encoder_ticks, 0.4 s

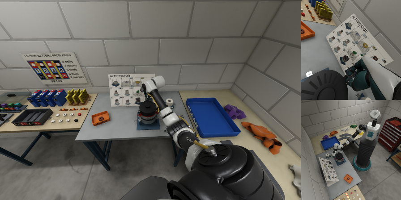R joints 33 26 79 24 -77 0, 586 -425 182, 0 0 -100, 100 -8 0, 0, tips 15 36 124, 16 59 125, 7 43 70, -10 40 62, -21 40 56. Torso joints 443. Base. Head -37 41. Camera 59 -56 733, 60 -45 -66, -60 -80 0
2428,2346,2951,2319,1176,2044,0,15,36,124,16,59,125,7,43,70,-10,40,62,-21,40,56,443,0,0,2048,1626,2519

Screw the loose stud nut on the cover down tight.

2485,2199,2844,1842,1085,2611,0,16,50,119,18,45,120,7,43,66,-10,40,59,-21,40,53,443,0,0,2048,1626,2518
